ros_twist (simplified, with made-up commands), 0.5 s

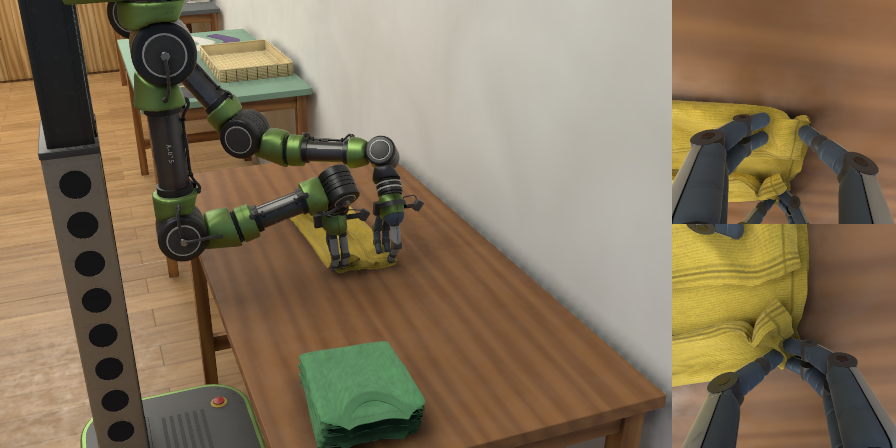R 429 -166 20, 5 0 -100, -4 -100 0, 0, tips 0 -9 145, 12 8 146, -12 7 147. L 557 -166 23, -7 0 -100, 0 -100 0, 32, tips 0 25 146, 12 -24 146, -12 -24 147. Base. Camera -49 -1675 876, 27 86 -43, 95 -31 -3

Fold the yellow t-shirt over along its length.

right_twist: {linear: {x: 0.000, y: 0.000, z: 0.000}, angular: {x: 0.00, y: 0.00, z: 0.00}}
right_gripper: {position: 0.000}
right_thumb: {thumb_x: 0.000, thumb_y: 0.000, thumb_z: 0.000}
right_index: {index_x: 0.000, index_y: 0.000, index_z: 0.000}
right_middle: {middle_x: 0.000, middle_y: 0.000, middle_z: 0.000}
left_twist: {linear: {x: 0.000, y: 0.005, z: -0.006}, angular: {x: 0.00, y: 0.00, z: 0.00}}
left_gripper: {position: 0.023}
left_thumb: {thumb_x: 0.000, thumb_y: -0.011, thumb_z: 0.000}
left_index: {index_x: 0.000, index_y: 0.008, index_z: 0.000}
left_middle: {middle_x: 0.000, middle_y: 0.008, middle_z: 0.001}
cmd_vel: {linear: {x: 0.000, y: 0.000}, angular: {z: 0.000}}
